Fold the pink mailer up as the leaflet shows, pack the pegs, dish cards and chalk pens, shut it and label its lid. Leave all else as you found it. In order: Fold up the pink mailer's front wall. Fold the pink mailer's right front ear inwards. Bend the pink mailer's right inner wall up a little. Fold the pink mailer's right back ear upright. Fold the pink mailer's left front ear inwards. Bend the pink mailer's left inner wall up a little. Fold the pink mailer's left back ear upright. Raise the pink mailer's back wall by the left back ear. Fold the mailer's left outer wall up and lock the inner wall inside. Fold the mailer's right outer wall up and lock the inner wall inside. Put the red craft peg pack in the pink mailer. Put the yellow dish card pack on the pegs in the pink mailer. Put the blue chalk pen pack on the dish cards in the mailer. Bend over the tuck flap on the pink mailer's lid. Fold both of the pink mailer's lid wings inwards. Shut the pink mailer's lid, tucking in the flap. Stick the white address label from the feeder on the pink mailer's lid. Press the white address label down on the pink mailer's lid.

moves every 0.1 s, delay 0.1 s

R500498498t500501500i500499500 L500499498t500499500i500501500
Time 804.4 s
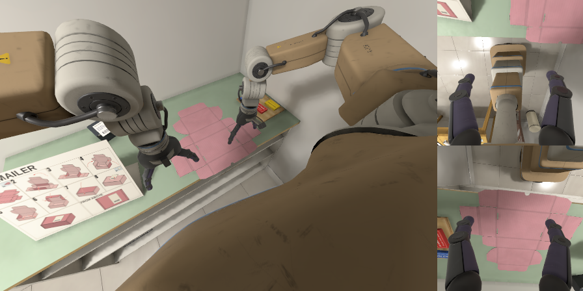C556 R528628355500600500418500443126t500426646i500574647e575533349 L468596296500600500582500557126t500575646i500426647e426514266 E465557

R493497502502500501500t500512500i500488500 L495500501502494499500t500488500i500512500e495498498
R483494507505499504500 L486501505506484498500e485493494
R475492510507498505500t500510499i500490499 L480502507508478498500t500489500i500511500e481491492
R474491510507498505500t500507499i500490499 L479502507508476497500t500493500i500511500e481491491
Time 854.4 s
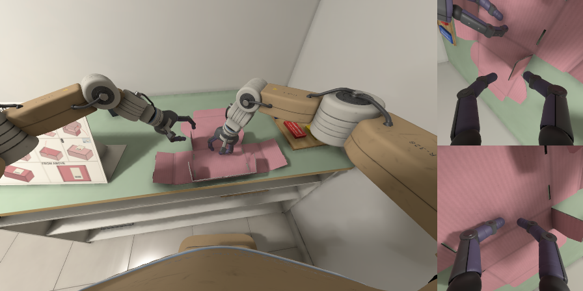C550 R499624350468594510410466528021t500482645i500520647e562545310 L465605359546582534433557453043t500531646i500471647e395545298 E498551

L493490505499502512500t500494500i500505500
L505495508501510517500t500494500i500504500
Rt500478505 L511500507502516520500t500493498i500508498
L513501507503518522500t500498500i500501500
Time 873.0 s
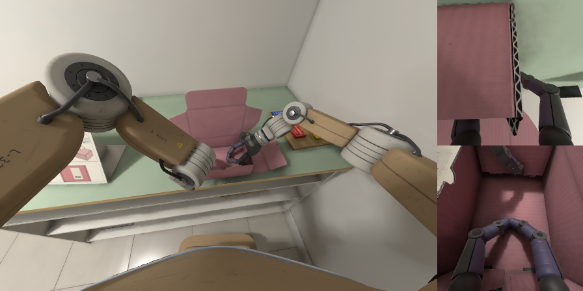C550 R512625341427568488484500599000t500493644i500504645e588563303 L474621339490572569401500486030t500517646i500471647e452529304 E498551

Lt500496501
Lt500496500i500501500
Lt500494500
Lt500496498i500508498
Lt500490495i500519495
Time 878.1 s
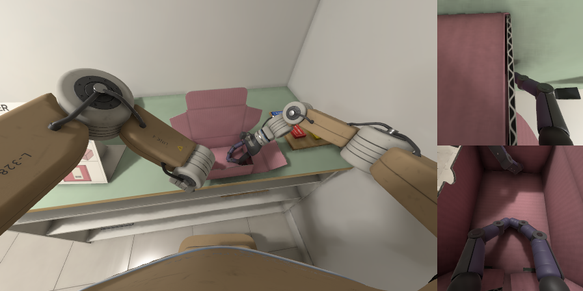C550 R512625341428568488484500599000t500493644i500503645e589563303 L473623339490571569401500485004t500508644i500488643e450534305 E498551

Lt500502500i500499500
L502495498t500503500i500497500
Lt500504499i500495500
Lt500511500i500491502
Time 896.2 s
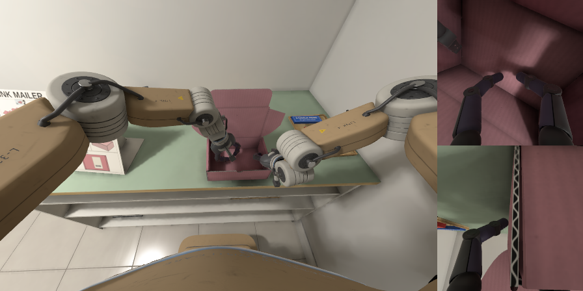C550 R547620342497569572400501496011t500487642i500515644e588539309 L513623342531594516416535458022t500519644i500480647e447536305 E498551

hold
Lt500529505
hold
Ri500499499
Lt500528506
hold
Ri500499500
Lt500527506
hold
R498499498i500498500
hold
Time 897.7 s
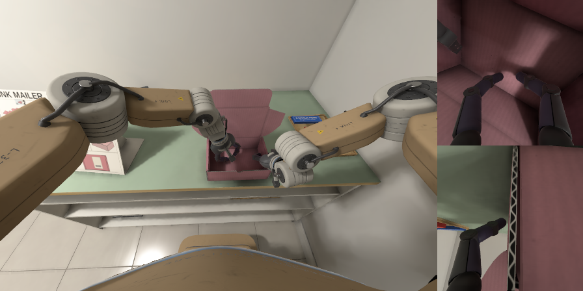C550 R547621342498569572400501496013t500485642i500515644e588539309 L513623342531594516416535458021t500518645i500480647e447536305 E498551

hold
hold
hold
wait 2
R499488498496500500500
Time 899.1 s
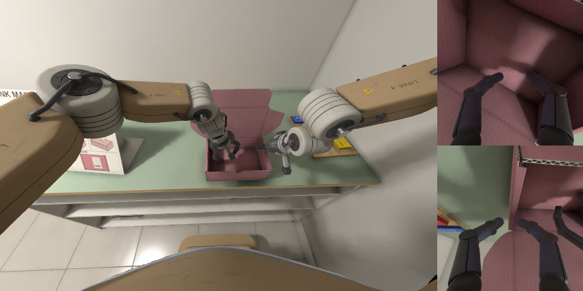C551 R547604339495585553400498494025t500479645i500521646e597517303 L512616341530594516416534457044t500541649i500480647e444530305 E498551

R499481498492499502500i500502501 L487462492t500481497
R499481498492499502500 L485460491t500484497
R503483500492499501500t500494500i500506500 L485461489e481473497
R520490505495498500500t500482500i500518500 L490472484501504498500
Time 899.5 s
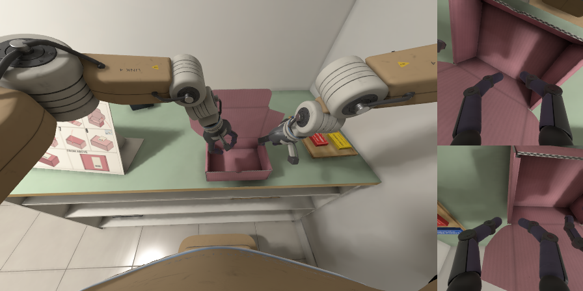C550 R547598339492590544400494493029t500477646i500522647e600514301 L507603338531594516416535458027t500524647i500480647e438522306 E498551

R538498510497498499500t500483500 L496485479503507496500
R547503514498499498500i500513500 L499489476503508495500t500499500
R548504517499499498500e527509483 L500490476503508495500
R547505518499499498500e523508484 L499490476504508494500
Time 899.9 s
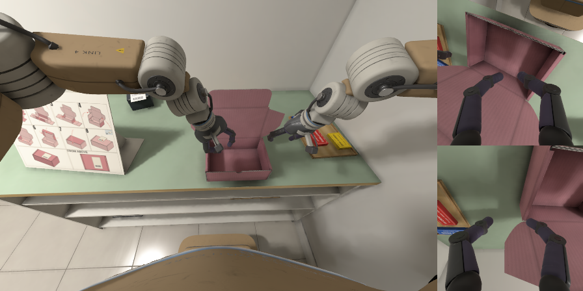C550 R563597344492592537401495491064t500459646i500540647e615516292 L505594329538591517415541467024t500521646i500480647e426517305 E498551

R545505519499499498500e517509488 L499490477504508494500
R545506520500499498500e513510491 L498490477504508495500
R543507520500499498500e508506494 L499491477503508495500
R544508522499499498500e503507499 L500491476503508495500
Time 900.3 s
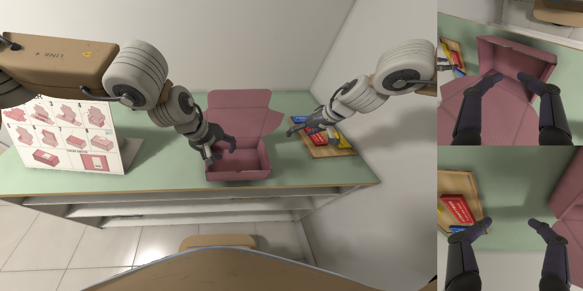C550 R583600353493593536401496489065t500459646i500541647e621519287 L505590319547586518416550481024t500521646i500480647e419517304 E498551

R542508523500499498500e499507503 L499491477504508495500
R542509523500499498500 L499490477504508494500
R542509524500499498500 L499490477504508494500
R540509524500499498500 L499491477504508495500
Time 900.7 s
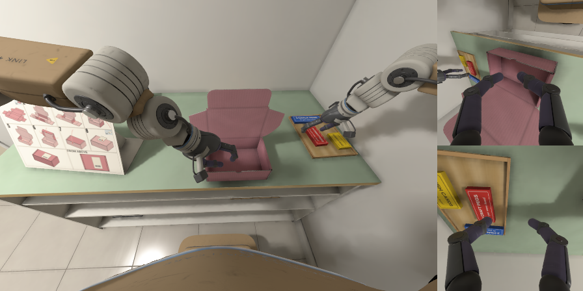C550 R603604363493594534401498487065t500459646i500541647e620522289 L505586310556581517419558494024t500521646i500480647e413517303 E498551

R536509523500499498500 L499491478503507496500
R522505514 L500494486502504497500
R506500505
R499498500 L499499498
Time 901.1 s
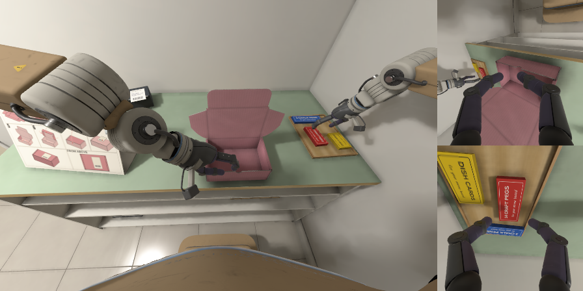C551 R616608371494594533401499486065t500459646i500541647e616526294 L506583303561577516421562503024t500521646i500480647e411517302 E498551

hold
hold
hold
hold
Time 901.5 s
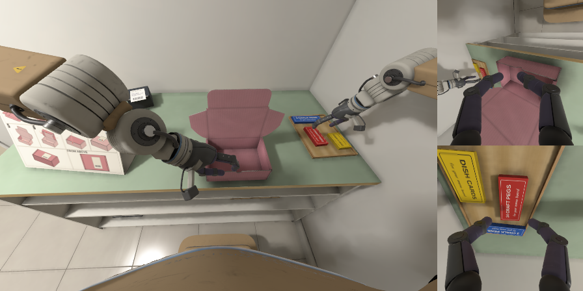C550 R616608371495594533401499486065t500459646i500541647e615526294 L506583303562577516422562503024t500521646i500480647e411517302 E498551

hold
L499498499
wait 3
R498512498500501500500t500498500i500501500
R497525498
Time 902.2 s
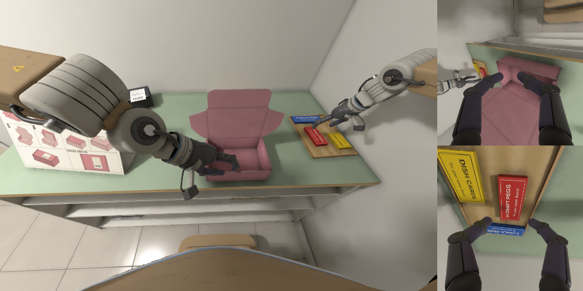C550 R616610371495594533401499486066t500459646i500541647e615527294 L506583303562577516422562503024t500521646i500480647e411517302 E498551

R498526498501501499500t500499500
R499520499
R499517498
R499513498
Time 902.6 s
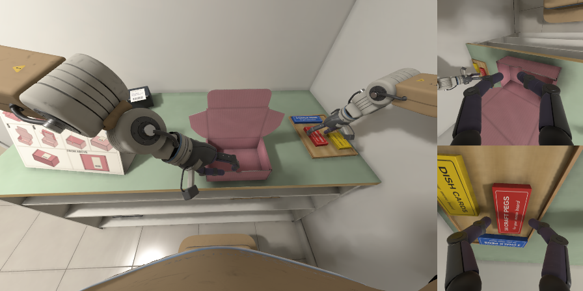C550 R615620371496594534401500487068t500457646i500542647e615532295 L506583303562577516422562503024t500521646i500480647e410517302 E498551

R499507498
hold
hold
Rt500505500i500495500
hold
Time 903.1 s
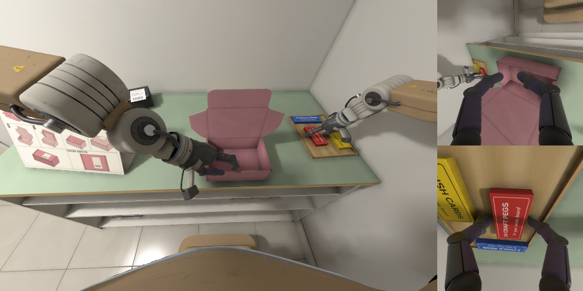C550 R615623371496594534401500487067t500457646i500541647e615534295 L506583303562577516422562503024t500521646i500480647e410517302 E498551

Rt500505500
Rt500505500i500495500
Rt500505500i500495500
Rt500505500i500495500
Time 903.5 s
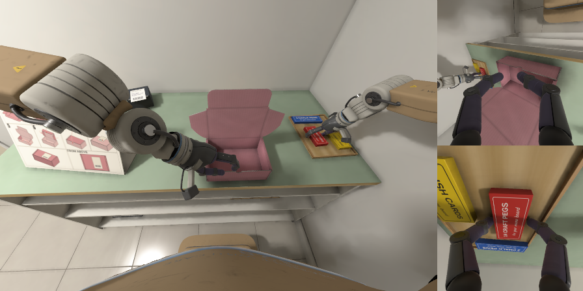C550 R615623371496594534401500487057t500464646i500538647e615535295 L506583303562577516422562503024t500521646i500480647e411517302 E498551

Rt500505500i500495500
Rt500501500i500495500
Rt500503499i500494499
Rt500510498i500484497
Rt500516496i500475494
Rt500517496i500475494
Rt500517495i500474493
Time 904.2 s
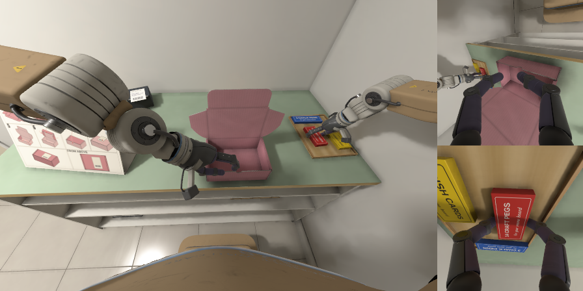C550 R615623371496594534401500487049t500469646i500535646e615535295 L506583303562577516422562503024t500521646i500480647e411517302 E498551

Rt500517495
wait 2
R499488499
R499478499
R498473499
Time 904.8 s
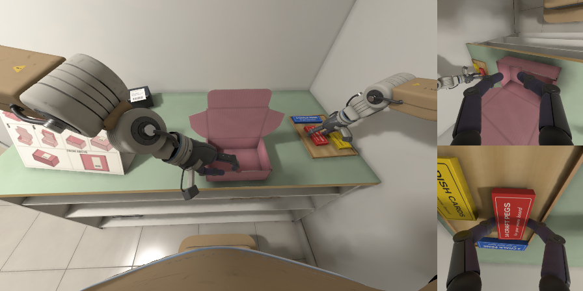C551 R615620371496594534401500487049t500470646i500535646e615534295 L506583303562577516422562503024t500521646i500480647e410517302 E498551

R498474498
R499475498
R498475497500499500500
R489470487499493499500
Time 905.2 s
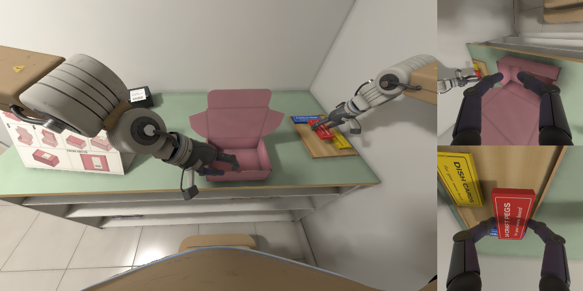C550 R615610371496594534401500487049t500470646i500535646e616528294 L506583303562577516422562503024t500521646i500480647e410517302 E498551

R481465475498487499500e510475486
R477465469498484498500
R476467469498484498500
R473468470497484498500
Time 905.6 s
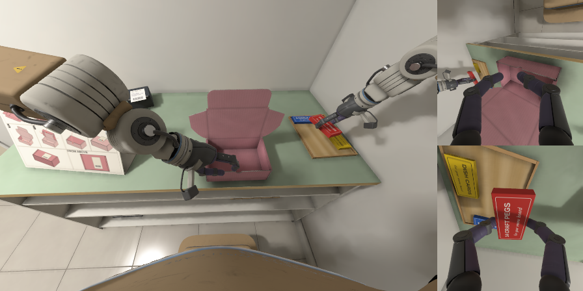C550 R606594360492595531406503466049t500470646i500535646e623517285 L506583303562577516422562503024t500521646i500480647e410517303 E498551

R470469469496484498500
R469473470496484499500
R465476471496483499500
R461480471496483498500
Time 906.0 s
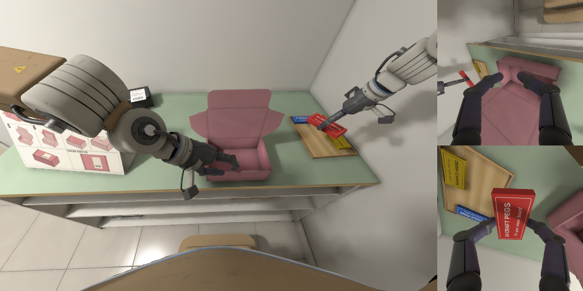C550 R593583347487596525417503444049t500470646i500535646e623510281 L506583303562577516422562503024t500521646i500480647e410517303 E498551

R460484473496484499500e490485503
R458488474496484499500e487486506
R455492476496483499500e484488510
R453495478496483500500
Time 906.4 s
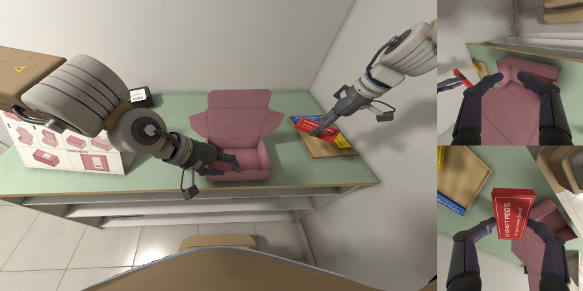C550 R575578336485597517433503425049t500470646i500535646e619504282 L506583303562577516422562503024t500521646i500480647e411517303 E498551

R453498480497484501500
R452502481497484501500
R452505483497484501500
R451507486497483502500
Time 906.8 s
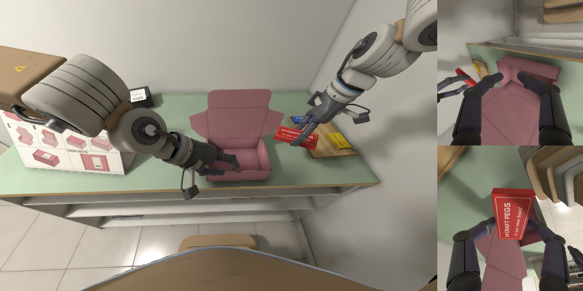C550 R557578329482598510450500413049t500470646i500535646e613502287 L506583303562577516422562503024t500521646i500480647e411517303 E498551

R452509489498483502500e470500520
R453512493499482503500e470503519
R454516497500481505500e470510520
R458522504501481506500e473516520
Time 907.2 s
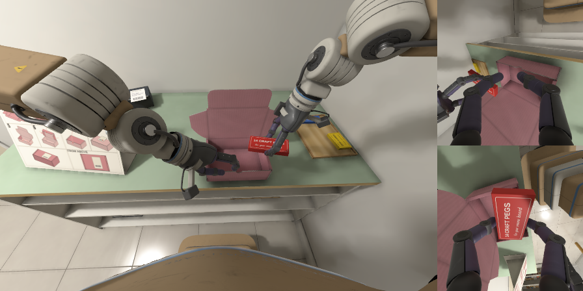C550 R534585325477597501479495402049t500470646i500535646e597503298 L506583303562577516422562503024t500521646i500480647e411517303 E498551

R463526511502482507500
R469531518504484508500
R478531520505488507500
R489520513504494504500 L500499498500501500500
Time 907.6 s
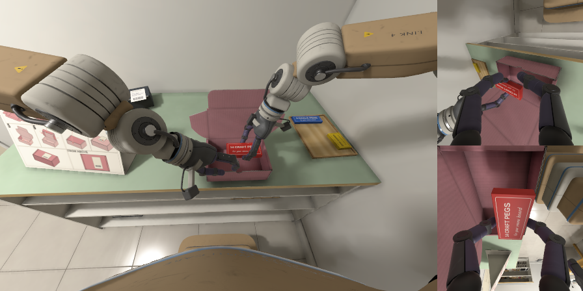C550 R521596331469595497501498400049t500470646i500535646e589510304 L506583303562577516422562502024t500521646i500480647e411517302 E498551

R497507505
hold
hold
hold
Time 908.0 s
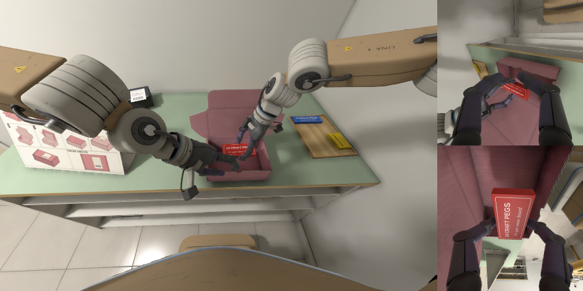C550 R519600334466594499505500400049t500470646i500535646e587515306 L506583303562577515422562503024t500521646i500480647e411517302 E498551

hold
R501498499
R502498500
hold
hold
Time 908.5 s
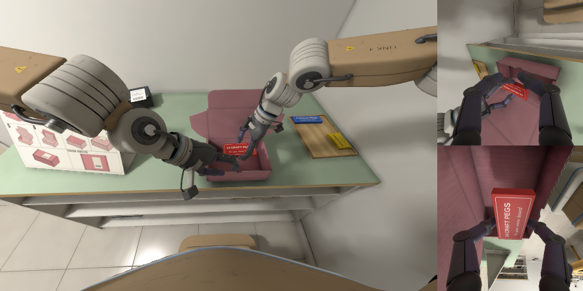C550 R520600334466594499504500400049t500470646i500535646e587515306 L506583303562577515422562503024t500521646i500480647e411517302 E498551

hold
R499514499
R499529499500500501500
R499535500
R499533500
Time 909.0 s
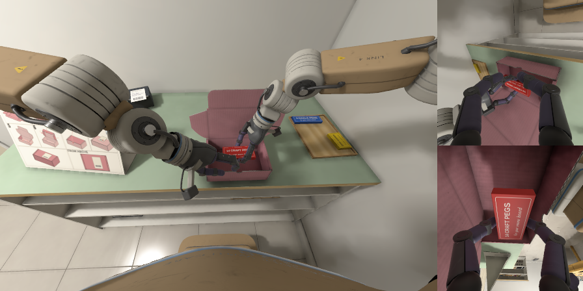C550 R520608334466594498504500400049t500470646i500535646e587522308 L506583303562577515422562503024t500521646i500480647e411517302 E498551

R499529499
R500524499
R499518499
R500513499
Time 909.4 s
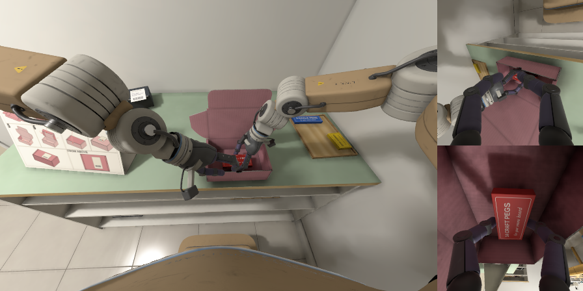C550 R519621334465594498505500400049t500470646i500535646e585529309 L506583303562577515422562503024t500521646i500480647e411517302 E498551

R500506499
R500500499t500513497i500480496
Rt500504499i500493499
Rt500499500i500501500
Rt500497500i500503500
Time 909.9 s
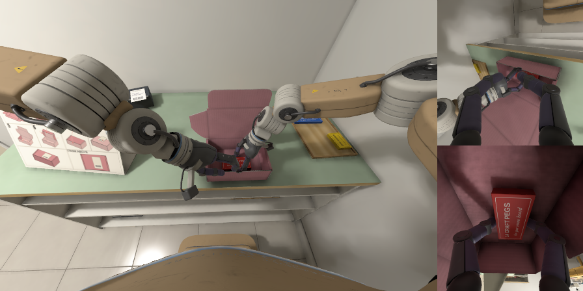C550 R519624334465594499504500400050t500468646i500535646e585531309 L506583303562577515422562503024t500521646i500480647e411517302 E498551

Rt500496500i500505500
Rt500491500i500507500
Ri500507500
Rt500496500i500506500
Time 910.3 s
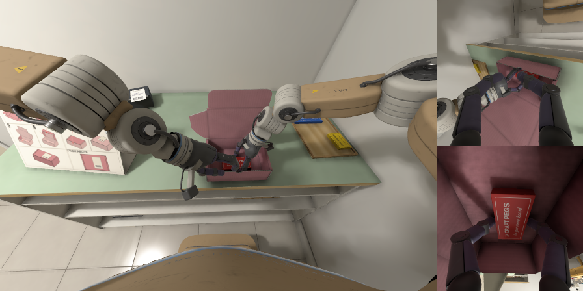C550 R519624334465594499504500400063t500461646i500540646e585531309 L506583303562577515422562503024t500521646i500480647e411517302 E498551

hold
Ri500500501
Ri500498500
hold
Ri500498500
R500496499
R500484499i500499500e499487499
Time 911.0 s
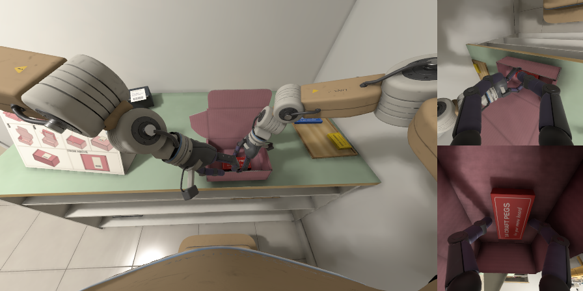C550 R519623334465594499504500400067t500459646i500543646e585530309 L506583303562577515422562503024t500521646i500480647e411517302 E498551

R500472499i500498500
R500466499
R500463498
R500462495499501499500
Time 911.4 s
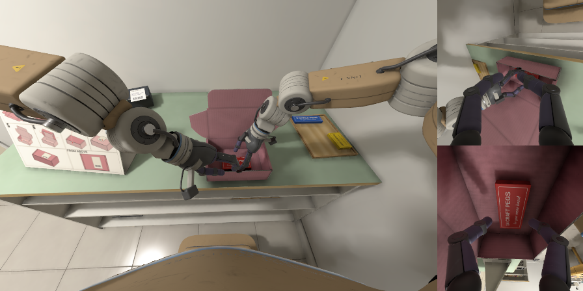C550 R519611334465594499504501400065t500459646i500541646e587520307 L506583303562577515422562503024t500521646i500480647e411517302 E498551

R500462492499502499500t500494500i500506500
R504471489498510499500t500482500i500518500 L499498497
R508482487496520498500t500482500 L500498495
R511488488495525497500 L500498495
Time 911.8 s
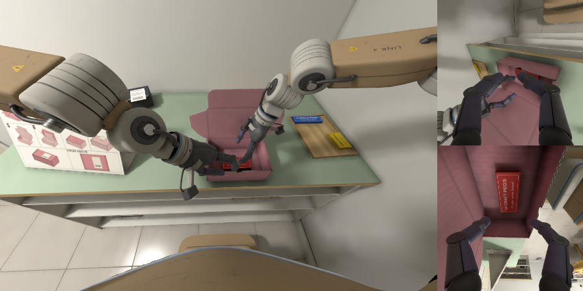C550 R520599332466594500497499400078t500452646i500547647e589514305 L506583302562577515422562503024t500521646i500480647e411517302 E498551

R514490491495526497500t500496500 L500499497
R516492493495526497500
R518493495495525497500e509494495
R520494496496525497500e509495495
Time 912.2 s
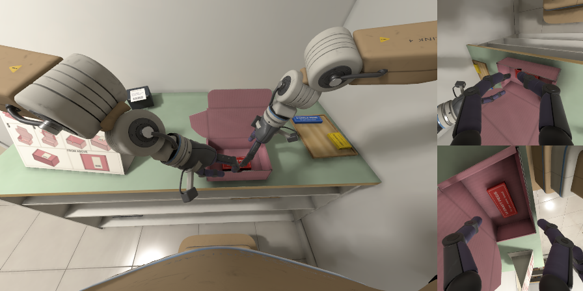C550 R526595328471596506459493409101t500440646i500558646e594512303 L506582301562577516422562503024t500521646i500480647e411517302 E498551

R522495496496526498500e511496494
R523496497496526498500
R524496499496525498500
R526497499496525498500
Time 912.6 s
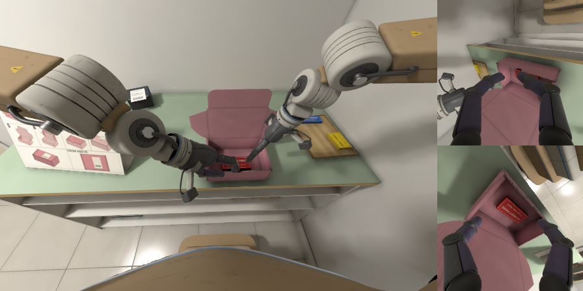C550 R536593327478597510427490432102t500440646i500558646e599510300 L506583302562577515422562503024t500521646i500480647e411517302 E498551

R527498499497525498500
R529499500497526498500
R529499501497526498500
R530500501497525498500
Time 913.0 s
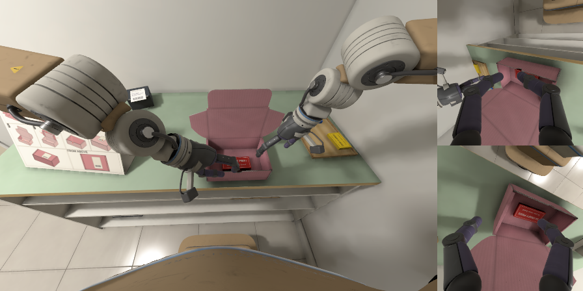C550 R550593328485598513405489470102t500440646i500558646e608511296 L506583302562577515422562503024t500521646i500480647e411517302 E498551

R532501502497525497500e509495492
R534501503497526498500e509492490
R534501503498526498500e510497491
R535503504498526498500
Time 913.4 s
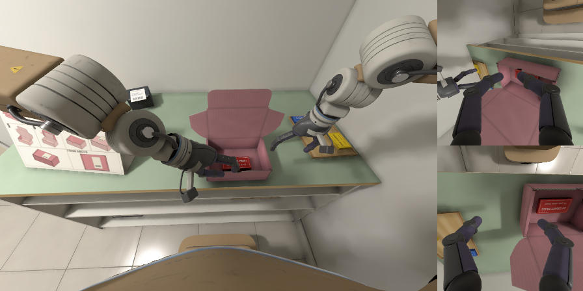C550 R562594329492599513400491504102t500440646i500558646e611509292 L506583302562577515422562503024t500521646i500480647e411517302 E498551

R536504505499526498500
R537505505499526498500e508503494
R537505505499525498500e505498494
R538505506499526497500e505501496
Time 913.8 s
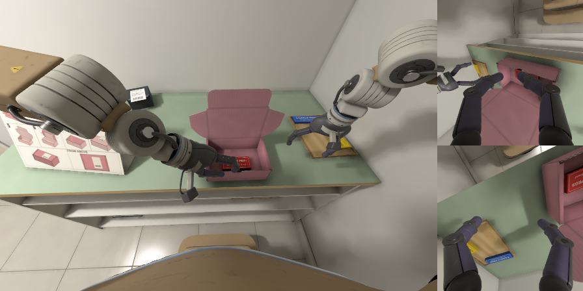C550 R581596331500599512412494547102t500440646i500558646e618510287 L506583302562577515422562503024t500521646i500480647e411517302 E498551

R539505507499526497500e505505498
R540506507499526497500e505508499
R540507507500526497500e503507500
R540508508500526497500
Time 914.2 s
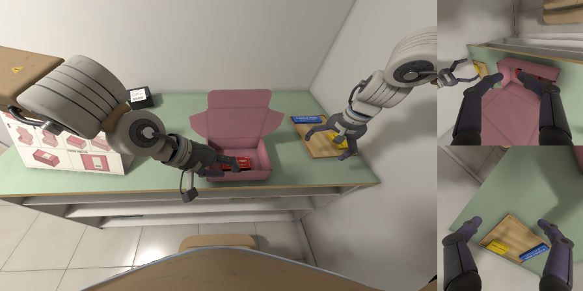C550 R596599334506599509433498574102t500440646i500558646e620513286 L506583302562577516422562503024t500521646i500480647e411517303 E498551

R540508509500525497500
R541509510500526497500
R541509511501525497500
R544511514501526496500
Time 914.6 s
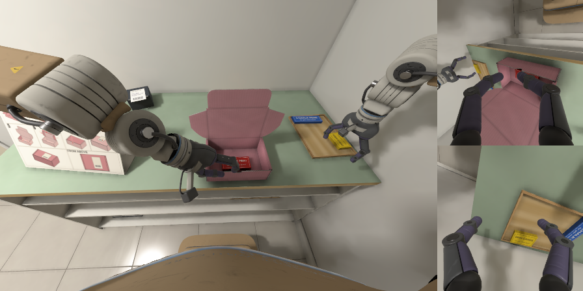C550 R615603338512599504467500594102t500440646i500558646e620516287 L506583302562577516422562503024t500521646i500480647e411517302 E498551

R540511514501523496500
R524506509501514497500
hold
hold
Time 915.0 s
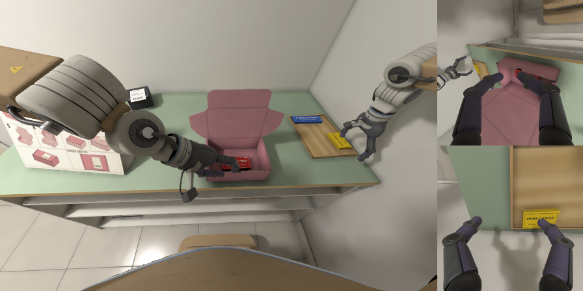C551 R631608343516599499499501600102t500440646i500558646e616522293 L505583301562577515422562503024t500521646i500480647e410517302 E498551

hold
hold
hold
R498499499
hold
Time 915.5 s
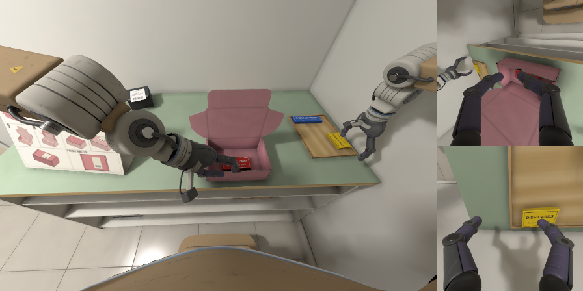C550 R631608344517598500499500600102t500440646i500558646e616522293 L505583301562577515422562503024t500521646i500480647e410517302 E498551

R498498498
R498498498
hold
hold
B501496503
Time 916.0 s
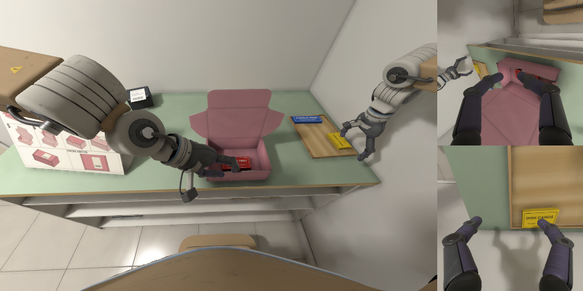C550 R631608344517598500499500600102t500440646i500558646e616522293 L505583301562577515422562503024t500521646i500480647e410517302 E498551

B504484513
B507469524
B509460530
B510458531
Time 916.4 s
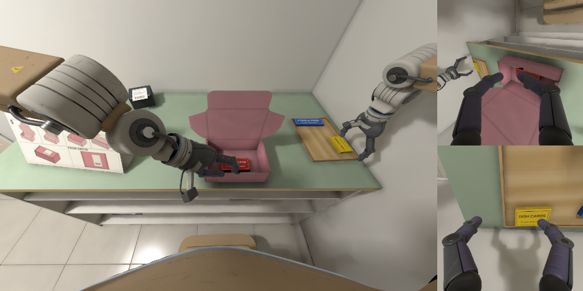C550 R631608344518598500499500600102t500440646i500558646e617522293 L506583302562577515422562503024t500521646i500480647e412517303 E498551

B508465527
B504479517
hold
hold
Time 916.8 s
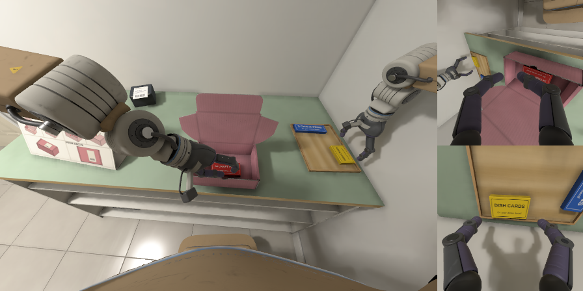C551 R630609344517599500499500600102t500440646i500558646e614521292 L504583301561577515421562503024t500521646i500480647e408517301 E498551

hold
hold
hold
hold
